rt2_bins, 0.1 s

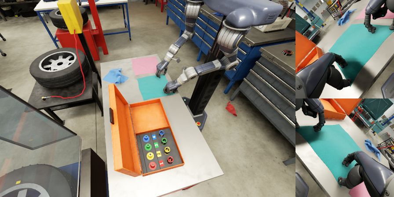R 317 -102 15, 0 1 -100, 95 31 1, 42, tips 15 18 124, 23 75 125, 7 76 125, -10 40 66, -21 39 60. L 316 109 16, 0 0 -100, -95 31 0, 42, tips 15 -18 125, 24 -75 126, 7 -76 125, -10 -40 66, -22 -39 60. Base. Camera 670 765 817, -16 -62 -77, -97 26 -1

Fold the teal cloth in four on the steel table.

0 128 128 128 128 128 128 142 128 128 128 128 128 128 128 128 128 128 128 128 128 128 128 128 128 127 128 128 128 142 128 128 128 128 128 128 128 128 128 128 128 128 128 128 128 128 128 128
